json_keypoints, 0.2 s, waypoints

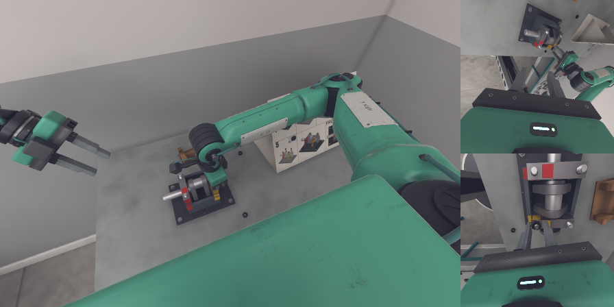R 402 -82 132, 1 0 -100, 99 13 1, 25. L 462 171 314, -27 -56 -78, 23 -82 52, 44. Base. Head -22 54. Camera 124 -26 681, 54 -22 -81, -37 -93 0
{"right": {"points": [401.7, -81.3, 251.7, 380.1, -84.6, 131.5, 424.7, -78.7, 131.8]}, "left": {"points": [493.4, 238.2, 407.4, 468.9, 144.2, 330.1, 454.3, 196.9, 297.0]}, "base": [0.0, 0.0, 0.000], "head": [-0.384, 0.942]}

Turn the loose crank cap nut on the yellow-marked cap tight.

{"right": {"points": [401.3, -81.6, 251.8, 384.0, -95.1, 131.7, 420.0, -68.2, 131.9]}, "left": {"points": [493.3, 238.2, 407.3, 468.7, 144.1, 330.1, 454.1, 196.8, 297.0]}, "head": [-0.385, 0.942]}
